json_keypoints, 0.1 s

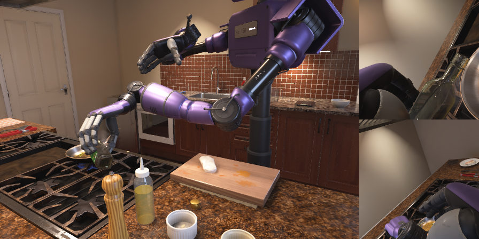R 624 42 468, 26 77 -58, 94 -34 -4, 168, tips 26 -19 216, 37 182 218, 7 183 219, -22 184 213, -49 181 180. L 938 273 114, 15 46 -87, -88 -35 -33, 55, tips 26 -41 217, 37 -122 219, 7 -123 219, -22 -118 213, -48 -122 191. Camera 794 1336 504, -20 -95 -25, -98 21 -3
{"right": {"points": [592.2, -50.9, 537.2, 535.5, 74.3, 471.2, 711.8, 9.4, 464.4], "thumb": [26.2, -18.5, 216.2], "index": [36.9, 182.3, 218.3], "middle": [7.0, 183.1, 219.3], "ring": [-21.9, 183.8, 212.8], "little": [-49.1, 180.7, 180.0]}, "left": {"points": [920.5, 217.9, 218.7, 905.4, 260.3, 101.2, 971.3, 286.5, 126.3], "thumb": [26.4, -41.4, 217.3], "index": [37.2, -122.5, 219.2], "middle": [6.7, -123.2, 219.4], "ring": [-22.1, -118.4, 212.8], "little": [-48.0, -122.3, 191.3]}}

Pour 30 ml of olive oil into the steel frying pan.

{"right": {"points": [591.8, -50.9, 537.3, 535.1, 74.2, 471.2, 711.5, 9.4, 464.6], "thumb": [26.1, -18.5, 216.2]}, "left": {"points": [920.1, 217.3, 220.8, 911.4, 262.3, 105.8, 964.6, 283.4, 126.1], "thumb": [25.7, -74.4, 208.3], "index": [35.9, -104.3, 215.1], "middle": [7.0, -114.3, 216.8], "ring": [-21.8, -113.9, 211.8], "little": [-48.0, -122.2, 191.3]}}
